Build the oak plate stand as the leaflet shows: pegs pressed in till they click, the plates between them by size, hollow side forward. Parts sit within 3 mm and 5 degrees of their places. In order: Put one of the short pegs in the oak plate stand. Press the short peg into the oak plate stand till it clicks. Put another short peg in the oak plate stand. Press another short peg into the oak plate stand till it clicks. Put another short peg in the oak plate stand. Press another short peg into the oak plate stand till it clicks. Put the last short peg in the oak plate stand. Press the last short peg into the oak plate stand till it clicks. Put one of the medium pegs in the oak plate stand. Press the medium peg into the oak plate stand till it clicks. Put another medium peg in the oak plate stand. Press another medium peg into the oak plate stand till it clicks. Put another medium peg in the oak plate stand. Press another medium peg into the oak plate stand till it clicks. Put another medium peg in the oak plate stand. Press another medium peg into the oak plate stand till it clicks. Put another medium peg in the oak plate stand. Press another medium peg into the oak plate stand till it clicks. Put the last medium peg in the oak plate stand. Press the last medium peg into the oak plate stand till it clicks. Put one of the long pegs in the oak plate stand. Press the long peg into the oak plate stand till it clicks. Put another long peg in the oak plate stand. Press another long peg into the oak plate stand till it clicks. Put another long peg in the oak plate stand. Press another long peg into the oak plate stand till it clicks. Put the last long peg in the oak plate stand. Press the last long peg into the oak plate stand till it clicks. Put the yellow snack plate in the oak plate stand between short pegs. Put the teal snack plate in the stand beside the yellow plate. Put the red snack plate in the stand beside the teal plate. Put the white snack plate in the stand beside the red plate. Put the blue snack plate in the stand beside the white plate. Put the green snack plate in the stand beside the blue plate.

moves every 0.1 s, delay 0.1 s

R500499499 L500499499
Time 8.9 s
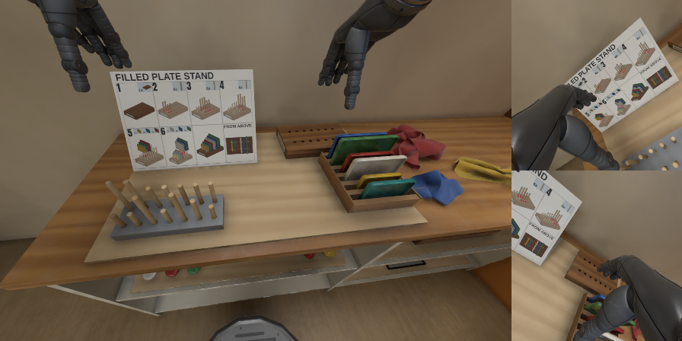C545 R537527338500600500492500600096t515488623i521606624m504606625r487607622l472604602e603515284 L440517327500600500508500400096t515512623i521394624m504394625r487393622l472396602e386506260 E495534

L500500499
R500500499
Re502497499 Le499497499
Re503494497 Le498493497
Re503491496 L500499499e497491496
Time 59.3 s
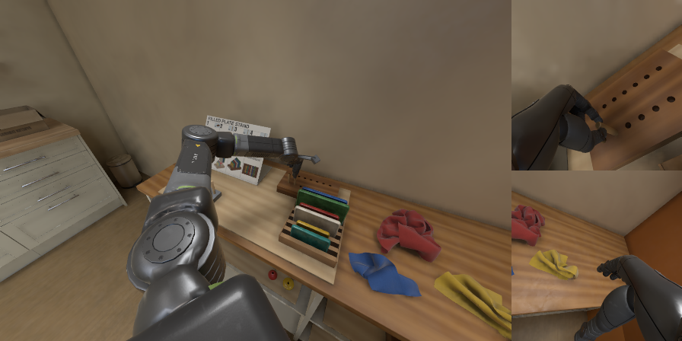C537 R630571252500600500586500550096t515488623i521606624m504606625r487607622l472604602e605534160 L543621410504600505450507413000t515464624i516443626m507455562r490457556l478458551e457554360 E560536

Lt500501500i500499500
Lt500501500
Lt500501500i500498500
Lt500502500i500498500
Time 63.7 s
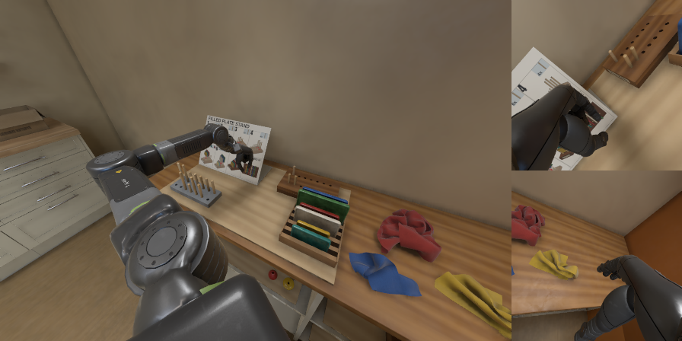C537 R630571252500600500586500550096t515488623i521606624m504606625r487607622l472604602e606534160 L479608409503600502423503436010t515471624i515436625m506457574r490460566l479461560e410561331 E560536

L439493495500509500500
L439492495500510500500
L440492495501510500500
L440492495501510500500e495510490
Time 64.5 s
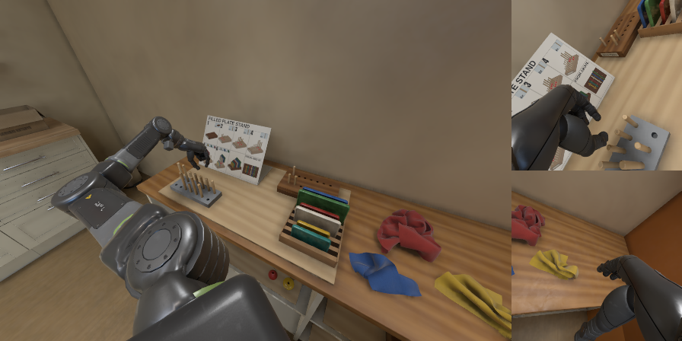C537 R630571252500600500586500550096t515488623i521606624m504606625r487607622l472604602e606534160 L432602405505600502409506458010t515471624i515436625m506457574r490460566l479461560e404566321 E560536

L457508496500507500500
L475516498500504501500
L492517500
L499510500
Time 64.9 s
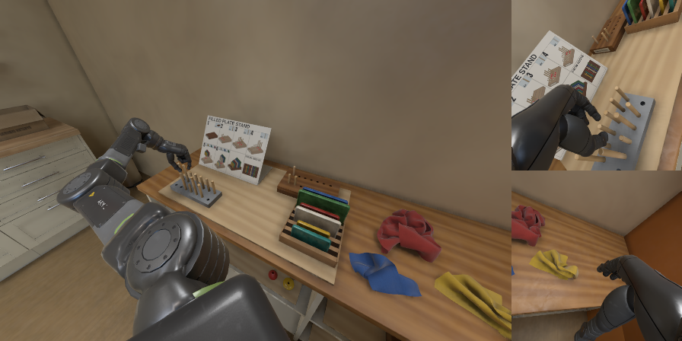C537 R630571252500600500586500550096t515488623i521606624m504606625r487607622l472604602e606534160 L417607404506600502406506466010t515471624i515436625m506457574r490460566l479461560e406566324 E560536

hold
hold
hold
hold
hold
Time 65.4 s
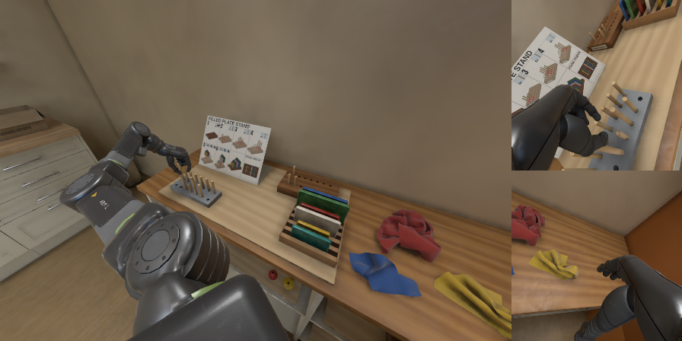C537 R630571252500600500586500550096t515488623i521606624m504606625r487607622l472604602e606534160 L416608404505600502406506465010t515471624i515436625m506457574r490460566l479461560e405566324 E560536

L503499500
hold
L503499500
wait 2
L502505500
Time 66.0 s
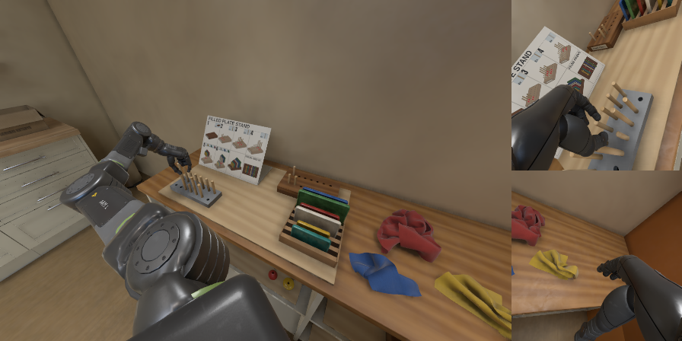C537 R630571252500600500586500550096t515488623i521606624m504606625r487607622l472604602e606534160 L417608404505600502406506465010t515471624i515436625m506457574r490460566l479461560e405566324 E560536

L503513500
L503525500
L502534500
L501536500
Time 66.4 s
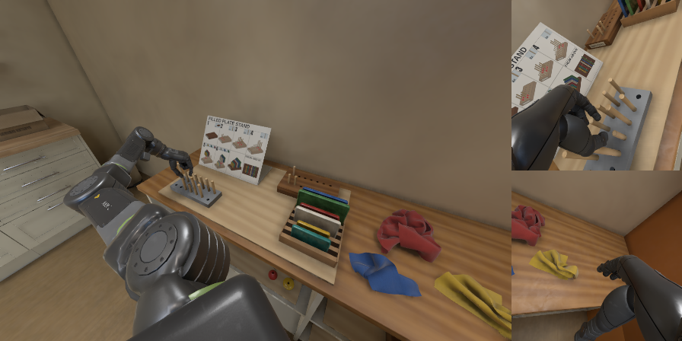C537 R630571252500600500586500550096t515488623i521606624m504606625r487607622l472604602e606534160 L417617404505600502406506465010t515471624i515436625m506457574r490460566l479461560e406570324 E560536

L501531500
L502522500
L502515499t500498500i500502500
L501508499t500496500i500504500
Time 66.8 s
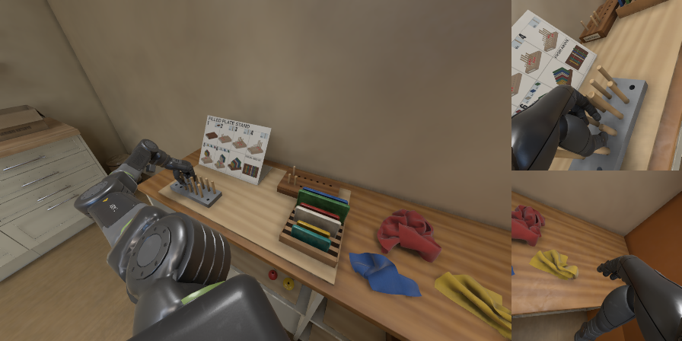C537 R630571252500600500586500550096t515488623i521606624m504606625r487607622l472604602e606534160 L417627404505600502406506466009t515471624i515436625m506457574r490460566l479461560e408574324 E560536

L501504499t500496500i500505500
Lt500496500i500505500
Lt500496500i501505500
Lt500496500i501505500
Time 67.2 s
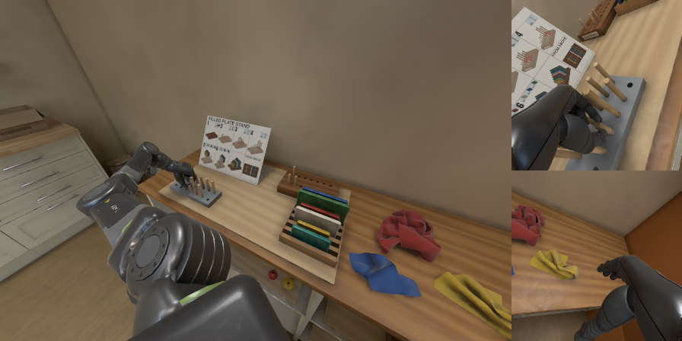C537 R630571252500600500586500550096t515488623i521606624m504606625r487607622l472604602e606534160 L417629404505600502406506465002t515466624i516441626m506457574r490460566l479461560e408574324 E560536

Lt500499499i500503499
Lt501493498i501508497m500500498r500500498l500500498
Lt501488496i502512495m500500497r500500497
L501493500t501486495i502512495m500500497l501500497
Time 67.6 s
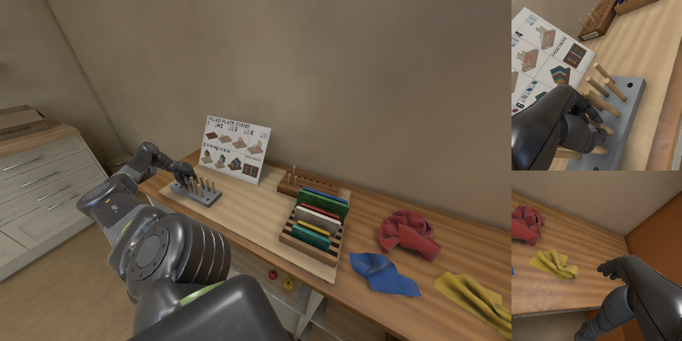C537 R630571252500600500586500550096t515488623i521606624m504606625r487607622l472604602e606534160 L417629404505600502406506465001t515466624i516444625m506457573r490460565l479461558e408574324 E560536

L501485500t501485495i502512495m500500497r500500497l501499497
L502474500m500500497r500500497
L502465499m500500497r500500497l500500498
L503454499t502486496m500500497r500500497l500500498
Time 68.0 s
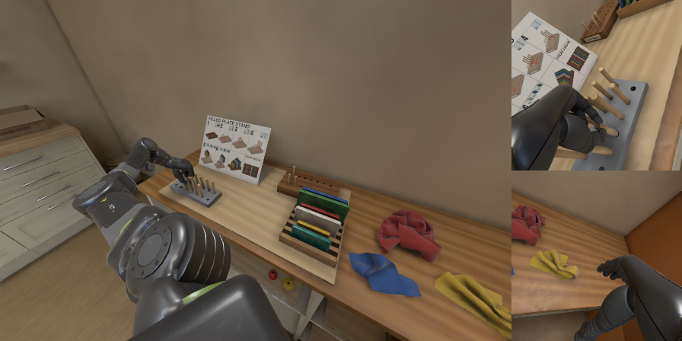C537 R630571252500600500586500550096t515488623i521606624m504606625r487607622l472604602e606534160 L417620404505600502406506465000t515465624i516444625m506456569r490460561l479460555e407571324 E560536

L505446500
L517447502500499500500m500500497r500499497l500499498
L532457504500496500500
L547471507500494500500m500500497l500499498
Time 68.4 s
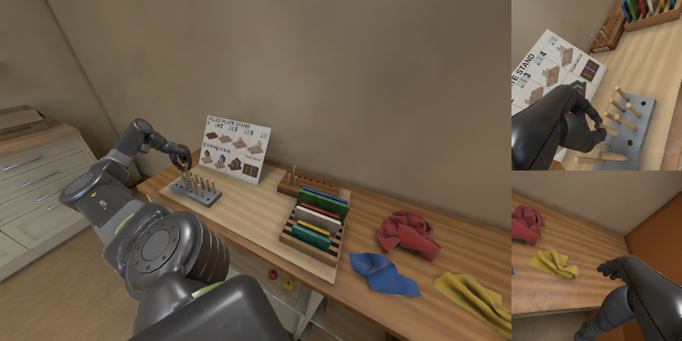C537 R630571252500600500586500550096t515488623i521606624m504606625r487607622l472604602e606534160 L423602405505600502407506464000t515465624i516443625m506456566r490459558l479460553e405565324 E560536

L556484509500493500500m500500497r499499498
L560493509500492500500
L561496509500492499500
L561495509500492499500m500499499r500498499l500499499
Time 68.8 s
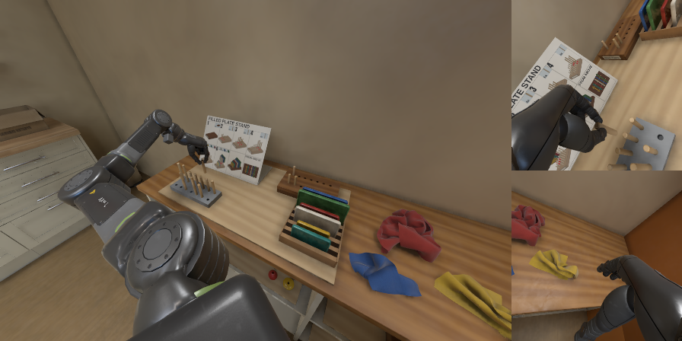C537 R630571252500600500586500550096t515488623i521606624m504606625r487607622l472604602e606534160 L447597409505600503412506453000t515464624i516443625m506456563r490458556l478459551e406564325 E560536

L561495509500492500500
L561496509500492500500
L561496509500492500500
L560496509501493499500
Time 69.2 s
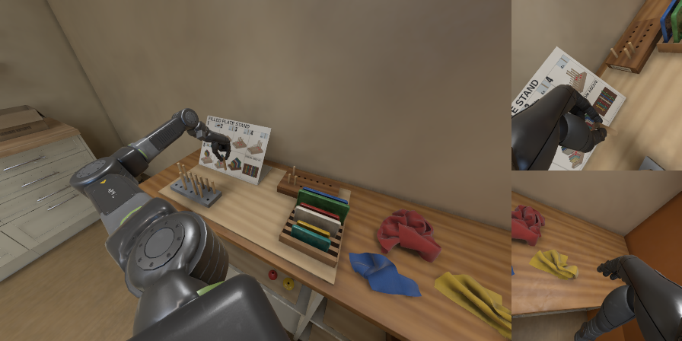C537 R630571252500600500586500550096t515488623i521606624m504606625r487607622l472604602e606534160 L467596412504600503416505445000t515464624i516443625m506455563r490457556l478458551e410560332 E560536

L560496509501493500500
L560496509501492500500
L561495509500492500500
L561496509500492499500
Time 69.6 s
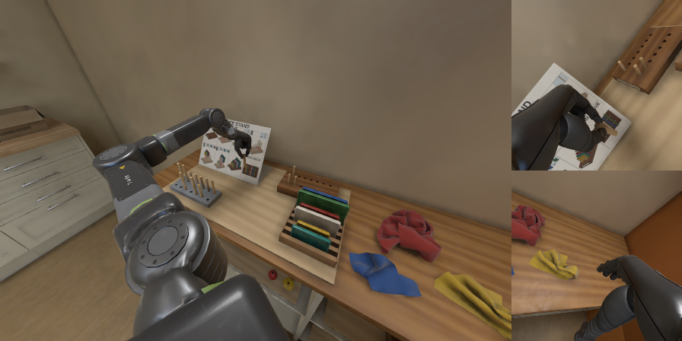C537 R630571252500600500586500550096t515488623i521606624m504606625r487607622l472604602e606534160 L490595416504600504422505437000t515464624i516443625m506455563r490457556l478458551e419556341 E560536

L560496509500492500500
L560496509501492500500
L560495508501492500500
L560495508501492500500
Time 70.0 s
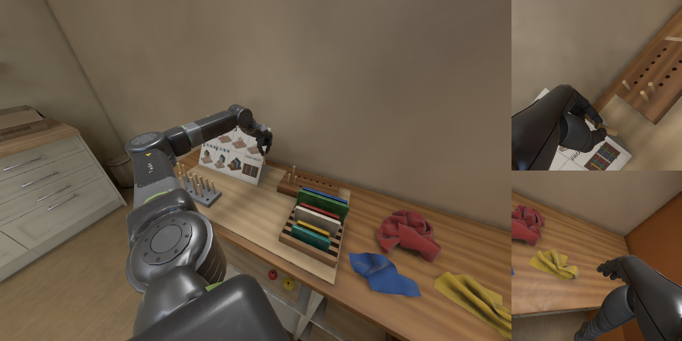C537 R630571252500600500586500550096t515488623i521606624m504606625r487607622l472604602e606534160 L512594420504600504429506430000t515464624i516443625m506455563r490457556l478458551e433553351 E560536

L560495508500492500500
L559498509500491500500e551493520
L559502509501488500500e554493517
L556511508501489500500e553494513
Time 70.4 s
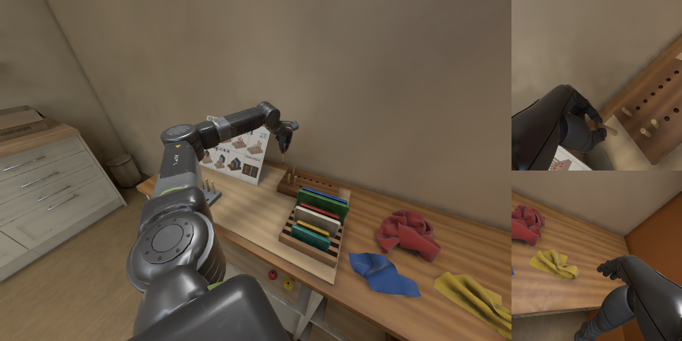C537 R630572252500600500586500550096t515488623i521606624m504606625r487607622l472604602e606534160 L535595423503600504438505422000t515464624i516443625m506455563r490457556l478458551e453551359 E560536

L551525506
L539537505
L525547503t503487495i502513496
L512546502
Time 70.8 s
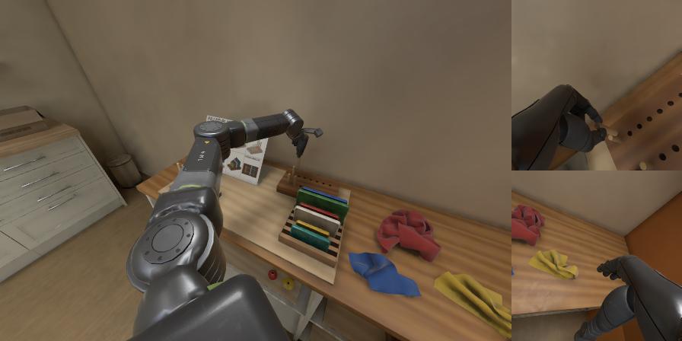C537 R630571252500600500586500550096t515488623i521606624m504606625r487607622l472604602e605534160 L551607426503600504442505418000t515464624i516443625m506455563r490457556l478458551e469553362 E560536

L503536500
L500521499
L499509498
hold
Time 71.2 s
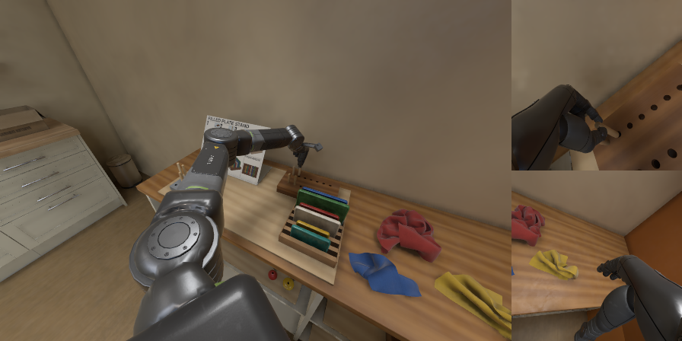C537 R630571252500600500586500550096t515488623i521606624m504606625r487607622l472604602e605534160 L552617426503600505442505418000t516464624i516443626m506455562r490457556l478458551e471557361 E560536

hold
hold
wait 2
L498498498
hold
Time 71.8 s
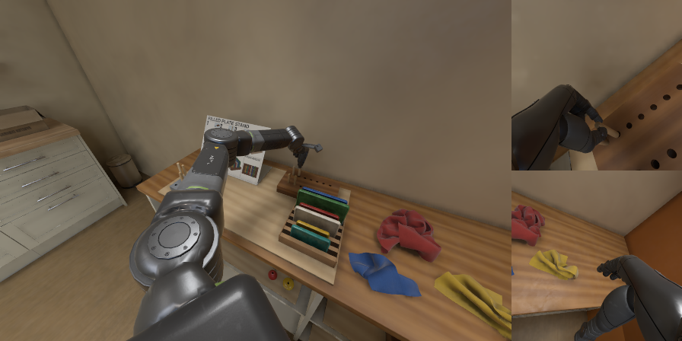C537 R630571252500600500586500550096t515488623i521606624m504606625r487607622l472604602e605534160 L552618426503600505442506418000t516464624i516443626m506455562r490457556l478458551e471557361 E560536

L498498498t500488496i502514495
hold
hold
hold
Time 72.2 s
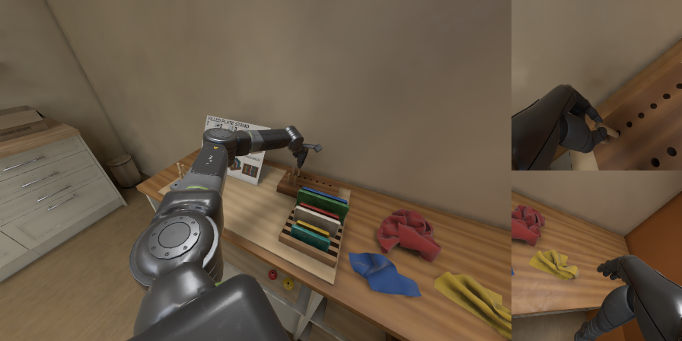C537 R630571252500600500586500550096t515488623i521606624m504606625r487607622l472604602e605534160 L552618426503600505442506418000t516464624i516443626m506455562r490457556l478458551e471557361 E560536

L500499499502499498500
L501500498504499496500
hold
L500500498
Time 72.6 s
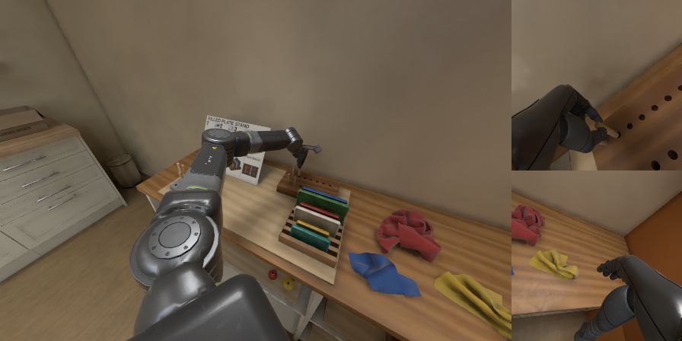C537 R630571252500600500586500550096t515488623i521606624m504606625r487607622l472604602e605534160 L552618426506599508443510418000t516464624i516443626m506455562r490457556l478458551e469557361 E560536

L499501499
L500502499
L500503498
L500504498
